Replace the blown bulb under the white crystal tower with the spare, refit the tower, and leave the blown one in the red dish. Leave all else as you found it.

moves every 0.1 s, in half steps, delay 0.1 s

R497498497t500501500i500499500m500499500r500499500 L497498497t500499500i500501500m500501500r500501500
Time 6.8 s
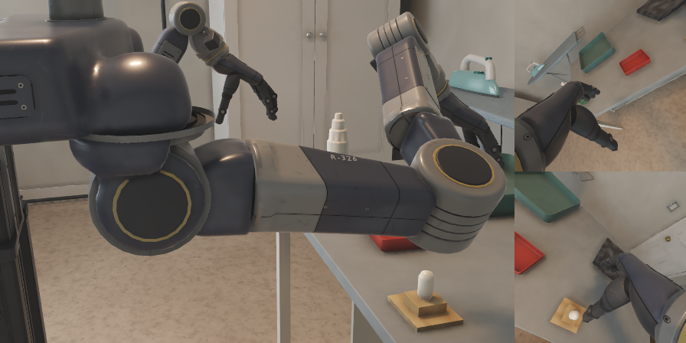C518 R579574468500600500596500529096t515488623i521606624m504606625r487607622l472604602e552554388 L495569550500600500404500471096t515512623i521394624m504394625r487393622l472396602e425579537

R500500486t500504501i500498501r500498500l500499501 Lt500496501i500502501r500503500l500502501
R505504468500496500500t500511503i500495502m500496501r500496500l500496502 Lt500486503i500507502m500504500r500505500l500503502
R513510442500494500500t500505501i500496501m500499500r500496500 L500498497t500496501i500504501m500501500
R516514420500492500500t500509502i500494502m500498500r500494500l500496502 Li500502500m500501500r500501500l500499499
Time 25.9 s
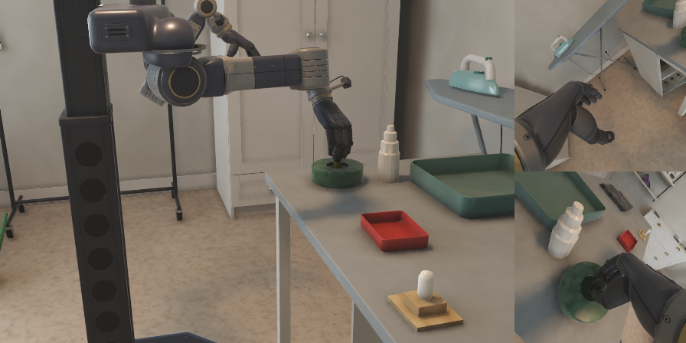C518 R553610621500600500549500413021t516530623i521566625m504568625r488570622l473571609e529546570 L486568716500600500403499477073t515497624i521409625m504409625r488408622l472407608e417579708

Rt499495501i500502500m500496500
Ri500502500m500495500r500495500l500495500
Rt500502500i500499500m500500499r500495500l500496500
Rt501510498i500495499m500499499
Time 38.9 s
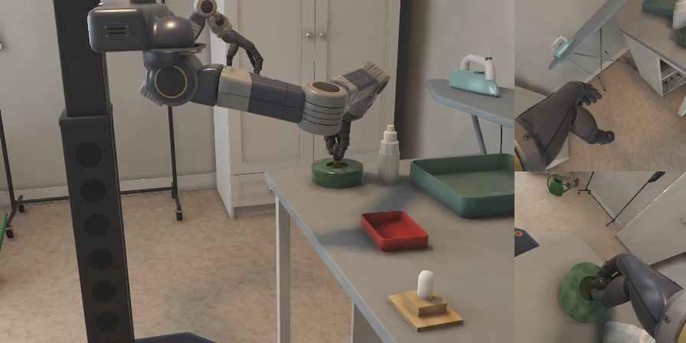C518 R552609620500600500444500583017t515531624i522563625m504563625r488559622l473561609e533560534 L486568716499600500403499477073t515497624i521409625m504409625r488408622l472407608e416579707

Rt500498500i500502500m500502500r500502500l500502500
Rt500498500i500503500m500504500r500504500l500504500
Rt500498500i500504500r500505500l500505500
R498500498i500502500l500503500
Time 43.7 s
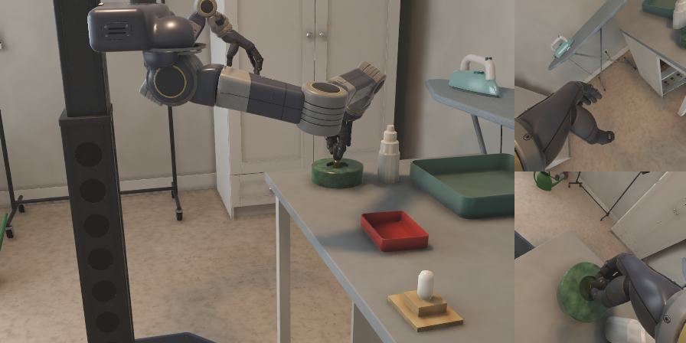C518 R552608620501600500452501588017t516531624i521564625m503563625r488560622l472562609e532560531 L487568716499600500403499477073t515497624i521409625m504409625r488408622l472407608e416579707

R494498501500478500500t499499500i500501500m500501500r500501500l500501500
Rt499498500i500503500m499503500r500503500l500503500
Ri500504500m500504500r500504500l500504500
R498500498498500500500i500501500r500503500
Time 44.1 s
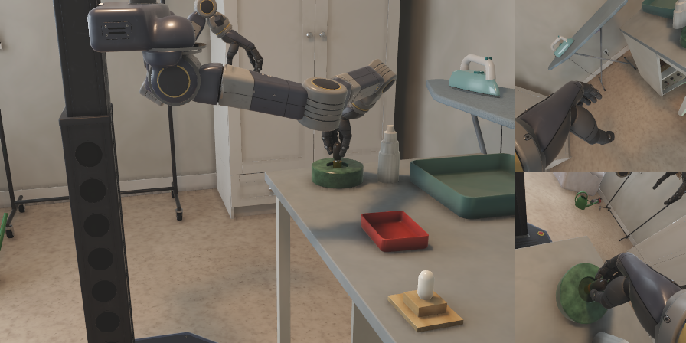C518 R552608621500600501431500572022t517528625i521565625m503564624r488561622l472563609e533560539 L486568716500600500403499477073t515497624i521409625m504409625r488408622l472407608e416579707

Rl500501500
Rt499501499
R497498496500514500500e500498484
R499500496500556500500t499502499
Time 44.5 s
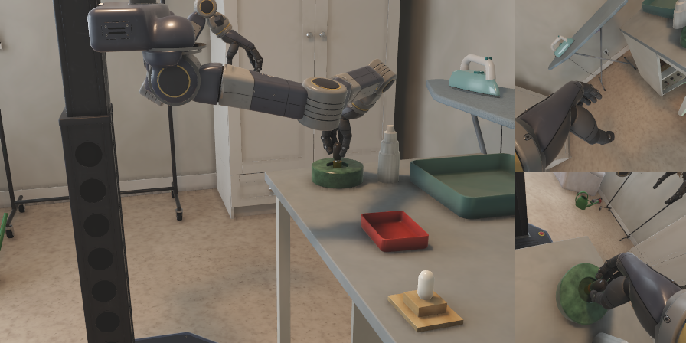C518 R552608621500600500431500572025t517527624i521566625m503567625r488564622l472566609e533560539 L486568716499600500403499477073t515497624i521409625m504409625r488408622l472407608e416579707

R499498496500590500500e492500418
R497498496500594500500
R496498499502590500500
R496498501502584500500t500499500r500503500l500503500e496460460
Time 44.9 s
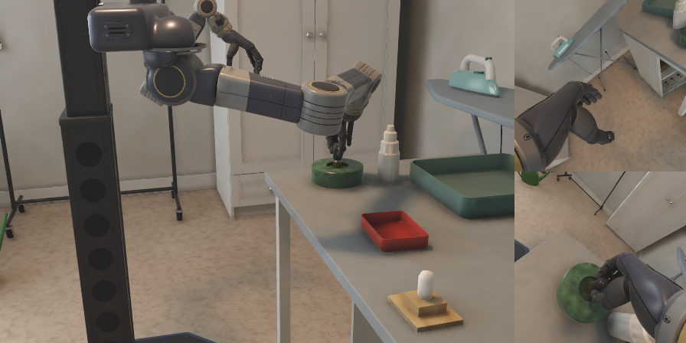C518 R552608620500600499479501598024t516528623i521566625m503567625r488564622l472566609e532559525 L486568716500600500403499477073t515497624i521409625m504409625r488408622l472407608e416579707

R498498500500576500500t500498500i500501500r500505500l500505500e501456480
R498498498500574500500l500505500e501476494
R498500498500576500500t500498501i500502501m500501501
R500500500500576500500
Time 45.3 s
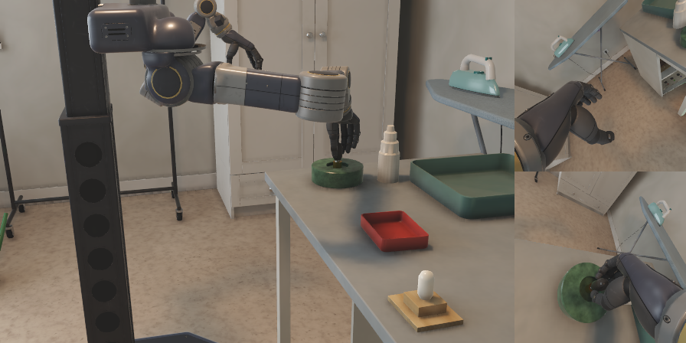C518 R552608621500600499538501593025t516526623i521566625m503567625r488569622l472570609e531552519 L486568716499600500403499477073t515497624i521409625m504409625r488408622l472407608e416579708

R500500500500578500500e511490543
R500498500500590498500
R500498500500604498500e514502589
R500498500500610500500e510504604
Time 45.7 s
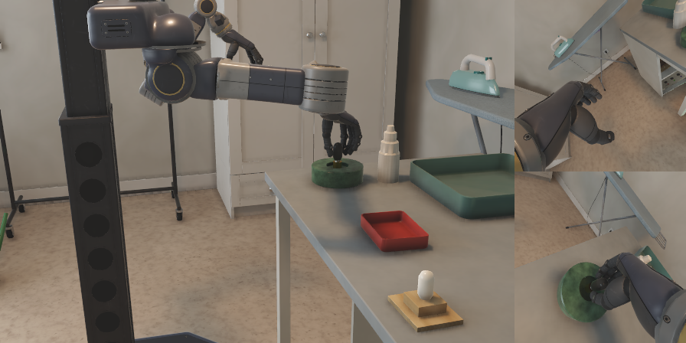C518 R552608621500600499584501554028t515525624i521568626m503568626r488569622l472571609e533550528 L486568716499600500403499477073t515497624i521409625m504409625r488408622l472407608e416579707

R502498500500610500500
R502498498500610498500e493510610
R499500496498610500500t500503500i500498500m501498500r500497500l500498500
R497500496498610500500t500505499i500497499m501498499e480484604
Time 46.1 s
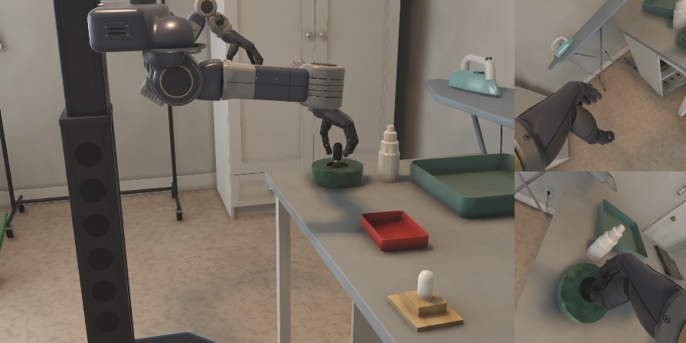C518 R553608621500600501597500474028t515525624i521568626m503568626r488569622l472571609e534552550 L487568716500600500403499477073t515497624i521409625m504409625r488408622l472407608e416579708

R495502495498606502500t499503500i500497500m500497500l500497500e478454592
R499496496498576500500t499505500i500495500m500495500r500495500l500495500e481456564
R500496498500538500500t500503500i500498500e487476534
R498498498500508500500t501502499m500500499r500494500l501494500
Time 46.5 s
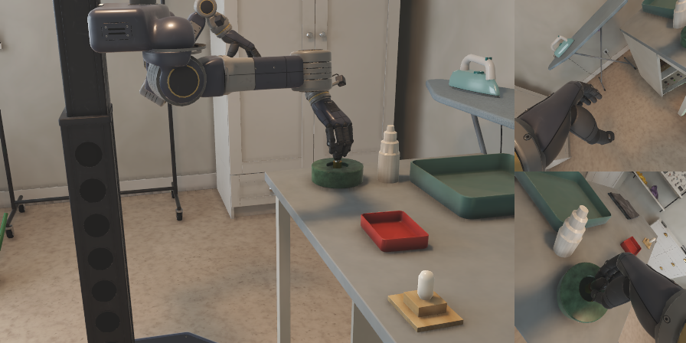C518 R553608621500600500555500417021t515529624i521565626m504565625r488566622l472568609e529546568 L486568716499600500403499477073t515497624i521409625m504409625r488408622l472407608e417579708

R497498496500484500500t502508497i500496498m500499498
R498498498500446500500t502514495i499492497m500497498e511480468
R498498498500412500500t501516495i499491497
R497496496500396500500t501514496m500496499
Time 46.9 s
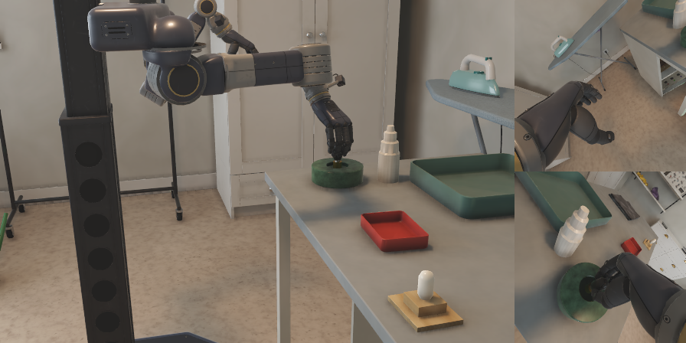C518 R553608621500600500566500425018t516531623i521564625m504564624r488560622l473562609e530543566 L486568716499600500403499477073t515497624i521409625m504409625r488408622l472407608e416579708

R497496496500392502500
R498498498500392502500i500491498
R498498498500392500500t500514496e506486394
R497498496502392500500
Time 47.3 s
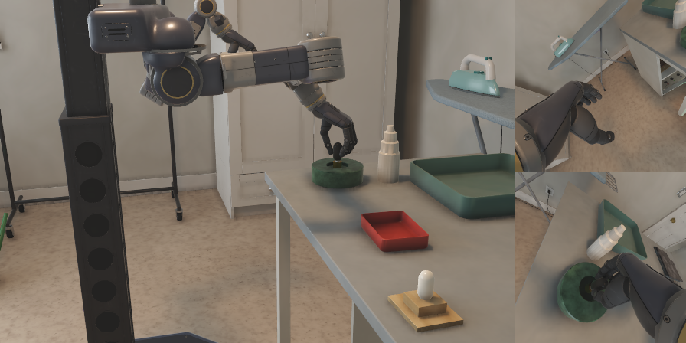C518 R552608621500600499600500496018t516531624i521564625m504564625r488560622l473562609e534539546 L486568716500600500403499477073t515497624i521409625m504409625r488408622l472407608e417579708

R497498496502396502500e491494404
R498498498502410502500
R498498498502424502500i499490497m501495499r500499500l500499500
R498498498502430502500e492508463
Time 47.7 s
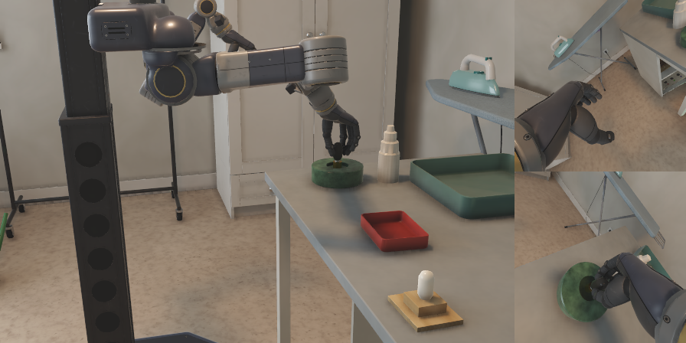C518 R552608621500600499575501567017t515532624i521564625m503564625r488560622l473562609e533537527 L486568716499600500403499477073t515497624i521409625m504409625r488408622l472407608e416579707

R498498498502432500500
R498498498500434500500
R498498498500434500500
R498498498502430500500e498582502
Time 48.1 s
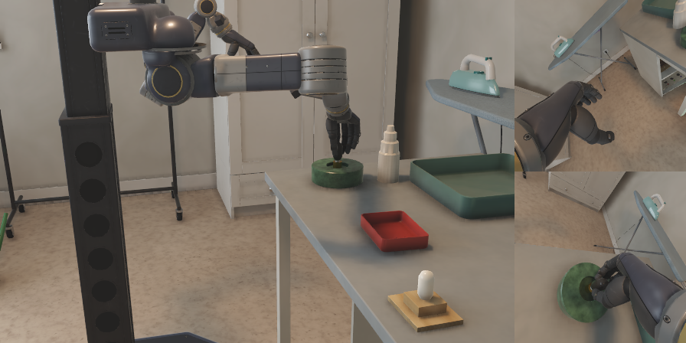C518 R552608621500600499532501595018t514531624i521563625m504564625r488559622l473561609e532542520 L486568716500600500403499477073t515497624i521409625m504409625r488408622l472407608e416579707

R498496498502424500500e497602523
R498498498500418500500
R498498498498408500500t501516495i500492497
R498496498498398500500
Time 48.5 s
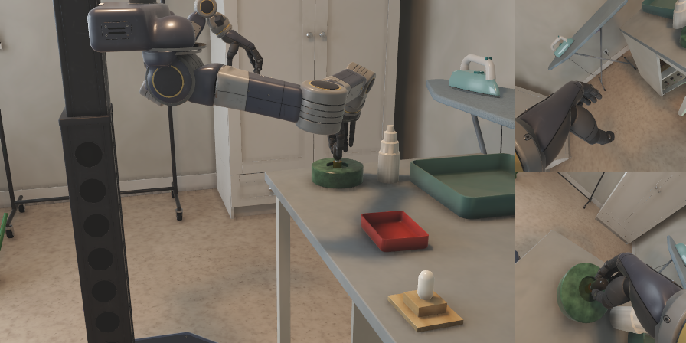C518 R552608620500600500477500597018t515531624i521563625m504564625r488559622l473561609e532559525 L487568716499600500403499477073t515497624i521409625m504409625r488408622l472407608e416579707

R498494498500424500500
R496490499500466500500
hold
hold
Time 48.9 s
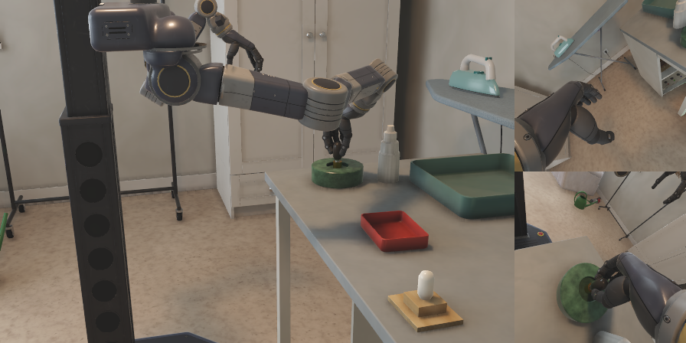C518 R552608620500600500431500573017t515531624i522563625m504563625r488559622l473561609e533560539 L487568716499600500403499477073t515497624i521409625m504409625r488408622l472407608e416579707

hold
hold
R494492501
R494494503t501512497i499495499m500496498
Rt500504499i500498500m500499500
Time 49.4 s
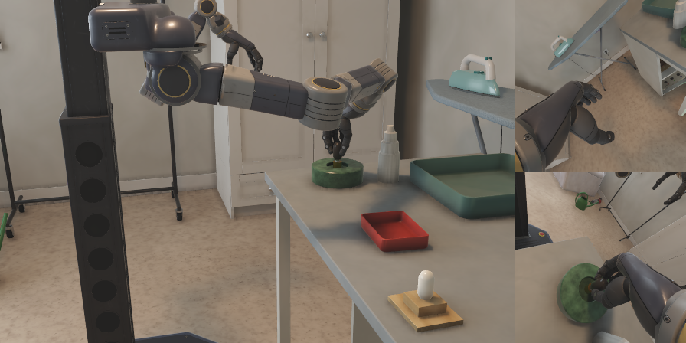C518 R552608620500600500431500572018t515530624i522563625m504563625r488559622l473561609e533560539 L487568716499600500403499477073t515497624i521409625m504409625r488408622l472407608e416579707

Rt500499500i500501500m500501500r500501500l500501500
Rt500499500i500503500m500503501r500503500l500503500
Rt500498499i500504500m500504500r500504500l500504500
Rm500504500r500504500l500504500
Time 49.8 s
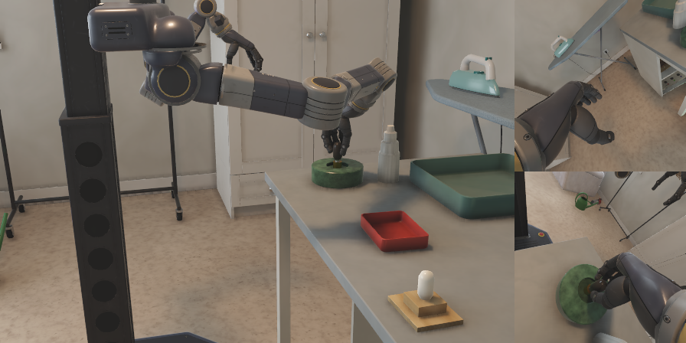C518 R552607621500600500431500572023t515526625i522564625m504565626r488561622l473562609e533559539 L486568716500600500403499477073t515497624i521409625m504409625r488408622l472407608e416579707

Ri500501500l500502500
Rr500501500
R497498496500508498500
R497498496500546498500t500502500
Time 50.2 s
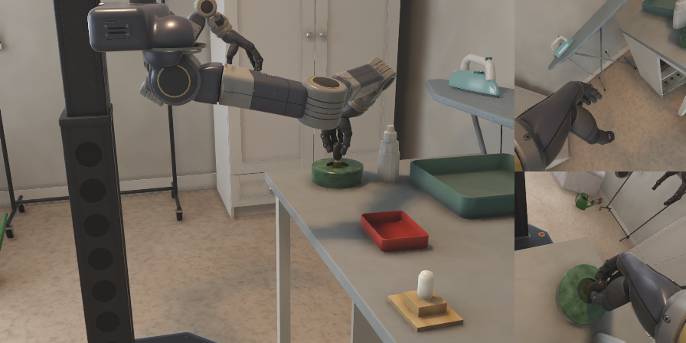C518 R552607621500600500431500573027t515525624i522566625m504568625r488564622l473565609e533559539 L486568716499600500403499477073t515497624i521409625m504409625r488408622l472407608e416579707

R498500498500586500500e492504420
R498500498500596500500
R498498498502592500500
R498498500502586500500t500499500r500501500l500501500e493470453
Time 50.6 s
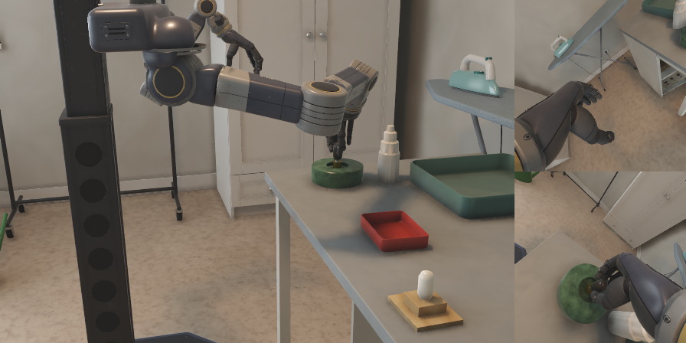C518 R552607621500600499484501599026t515526624i522566625m504568625r488564622l473565609e532559526 L486568716500600500403499477073t515497624i521409625m504409625r488408622l472407608e416579708

R498498500502580500500t500499500r500502500l500503500
R498498500500576500500i500501500r500505500l500506500e500474490
R496500499500576500500i500502500
R498500498500578500500l500503500
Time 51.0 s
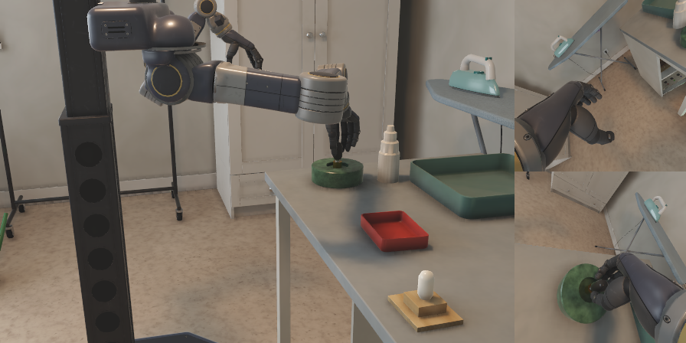C518 R552607621500600499543501590027t515526624i522566625m504568625r488567622l473569609e531553520 L486568716499600500403499477073t515497624i521409625m504409625r488408622l472407608e416579707

R500498500500578500500e512486537
R500498500500588498500
R500498500500602498500e513498587
R502498500502610498500
